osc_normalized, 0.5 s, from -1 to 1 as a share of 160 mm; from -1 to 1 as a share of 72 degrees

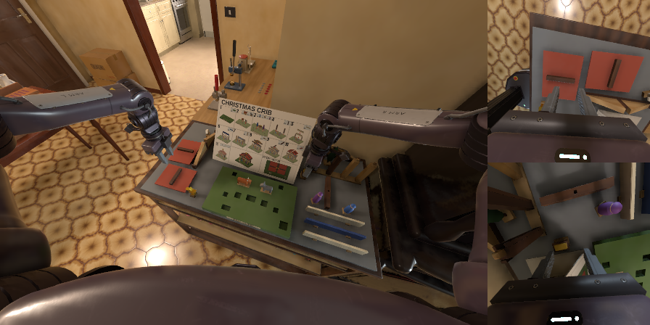R 557 -239 103, 2 -1 -100, -92 39 -2, 58. L 544 360 144, 0 0 -100, 99 -17 0, 36. Base. Head 4 52. Camera 132 6 674, 61 5 -79, 7 -100 0

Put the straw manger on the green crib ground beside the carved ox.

[0.105, -0.049, -0.130, 0.001, 0.016, 0.100, -0.05, 0.000, 0.002, -0.001, 0.000, 0.000, 0.000, 0.34, 0.000, 0.000, 0.000, 0.000, 0.000]
